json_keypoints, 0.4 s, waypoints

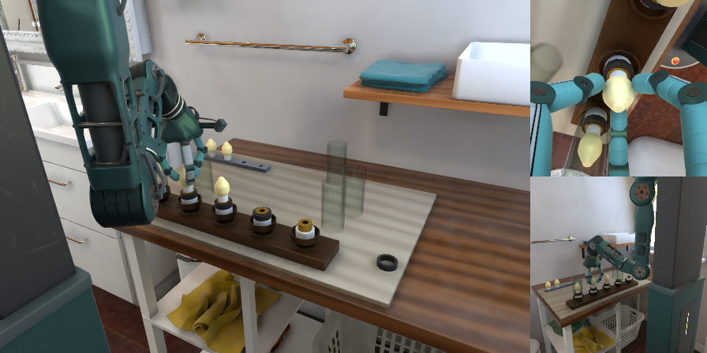R 337 132 126, 0 0 -100, -100 8 0, 32, tips 0 -25 152, 21 12 151, -21 12 152. Base. Camera -256 -492 528, 74 51 -44, 55 -84 -4
{"arm": {"points": [337.0, 132.1, 246.3, 363.1, 129.7, 126.3, 311.1, 133.7, 126.3], "thumb": [0.0, -24.5, 151.5], "index": [20.6, 11.9, 151.4], "middle": [-21.5, 12.4, 151.5]}, "base": [0.0, 0.0, 0.000]}

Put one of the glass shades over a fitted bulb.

{"arm": {"points": [337.0, 132.2, 247.7, 368.0, 129.5, 127.7, 306.1, 134.2, 127.7], "thumb": [0.0, -29.1, 151.9], "index": [25.6, 14.9, 152.3], "middle": [-25.8, 15.0, 151.9]}, "base": [0.1, 0.0, 0.000]}
